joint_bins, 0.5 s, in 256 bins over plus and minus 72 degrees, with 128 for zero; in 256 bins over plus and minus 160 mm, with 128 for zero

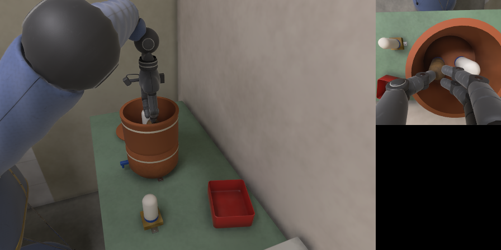R joints 135 19 -107 104 -78 40 90, 662 14 275, 0 0 -100, 11 99 0, 11, tips 0 -17 177, 15 16 178, -15 16 178. Torso joints 378. Base. Camera 477 -759 761, 32 76 -56, 92 -38 1

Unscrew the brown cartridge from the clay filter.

130 127 123 130 134 129 178 19 128 128 128 128 128 128 128 128 128 128 128 128 128
